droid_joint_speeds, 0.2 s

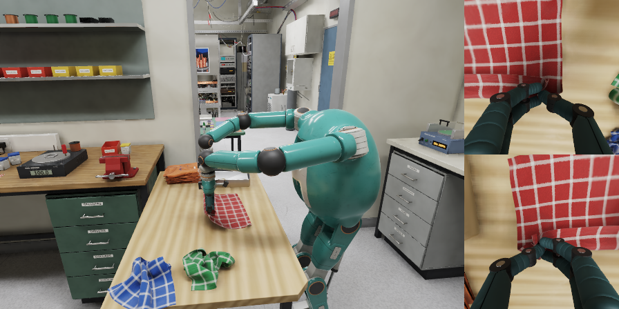R joints 89 40 -80 71 91 -80 -43, 557 -127 87, 0 0 -100, -3 100 0, 0, tips 0 -4 141, 12 5 144, -12 5 144. L joints 89 36 -80 69 -90 80 139, 554 101 83, -1 0 -100, 3 100 0, 0, tips 0 3 141, 12 -7 144, -12 -6 144. Torso joints 480. Base. Camera 564 1106 668, -10 -94 -32, -99 11 -2

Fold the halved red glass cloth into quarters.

[0.00, -0.01, 0.00, -0.02, 0.00, 0.00, -0.01, 1.00, 0.000, 0.000, 0.000, 0.000, 0.000, 0.000, 0.000, 0.000, 0.000, 0.00, -0.01, 0.00, -0.02, 0.00, 0.00, -0.02, 1.00, 0.000, 0.000, 0.000, 0.000, 0.000, 0.000, 0.000, 0.000, 0.000, 0.000, 0.016, 0.000, 0.00]
